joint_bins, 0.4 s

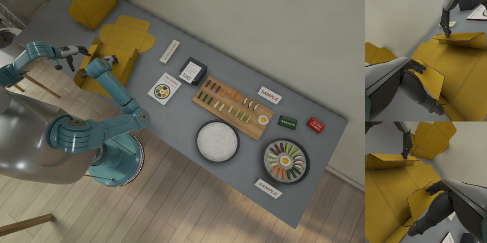R joints 37 22 -40 125 22 -99 34, 443 -95 135, -3 -1 -100, 95 31 -3, 96, tips 15 -12 123, 23 107 124, 4 107 125. L joints 41 28 -45 125 27 -95 40, 444 104 136, -3 1 -100, -95 31 3, 96, tips 15 13 123, 22 -108 123, 4 -106 125. Torso joints 321. Base. Camera 63 -655 1066, 24 12 -96, 31 -95 -5

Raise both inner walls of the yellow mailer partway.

115 157 155 145 149 139 118 255 128 128 128 127 124 129 128 128 128 117 161 152 142 150 145 117 255 128 128 128 127 129 128 128 128 128 128 128 128 128
